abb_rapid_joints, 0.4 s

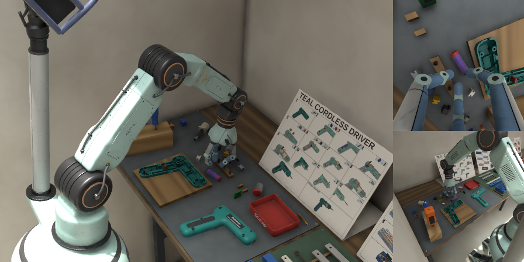R joints -11 33 92 1 57 -120, 461 104 50, -20 1 -98, -63 76 14, 26, tips 0 -19 147, 21 12 146, -16 9 147. Torso joints 256. Base. Camera -339 -1124 1263, 41 69 -59, 86 -51 0
MoveAbsJ [-10.8,33.0,92.4,1.3,57.3,-120.0], vmax, fine, tool0;
g_MoveTo 25.6;
Set_thumb [0.0,-19.2,146.6];
Set_index [21.3,12.1,146.2];
Set_middle [-16.2,9.1,146.7];
Set_torso [255.7];
Set_base [0.0,0.0,0.0];

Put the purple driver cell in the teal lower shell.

MoveAbsJ [-10.6,33.0,92.8,1.3,56.9,-120.2], vmax, fine, tool0;
g_MoveTo 28.1;
Set_thumb [0.0,-19.4,146.6];
Set_index [24.2,13.8,146.1];
Set_middle [-16.8,9.2,146.8];
Set_base [-0.1,-0.1,0.0];
